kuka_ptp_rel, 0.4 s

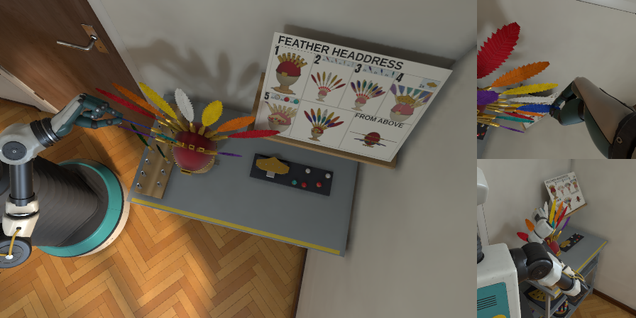R joints 5 38 131 -6 -58 -14, 493 -401 472, 61 -68 -41, 79 48 38, 0, tips 16 38 124, 17 51 126, 7 45 62, -11 43 56, -22 42 51. Torso joints 449. Base. Camera 467 -832 1171, 21 19 -96, 69 -72 1

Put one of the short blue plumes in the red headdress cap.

PTP_REL {A1 -2.36, A2 -0.05, A3 -4.67, A4 1.79, A5 3.20, A6 -0.12}
